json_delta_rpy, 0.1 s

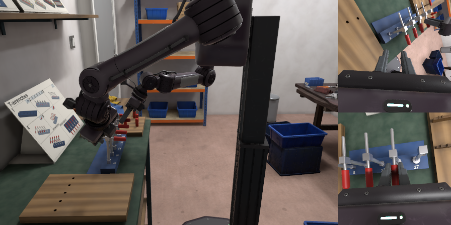R 449 43 141, 55 19 -82, 17 -98 -11, 14. L 396 366 218, 22 -69 -69, -40 -71 58, 27. Base. Camera 71 1086 568, 15 -93 -34, -99 -16 -1

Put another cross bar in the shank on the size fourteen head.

{"right": {"position": {"x": 0.4, "y": 0.2, "z": -0.8}, "rotation": {"roll": 0.3, "pitch": -0.8, "yaw": 0.0}, "grip": 0.00}}
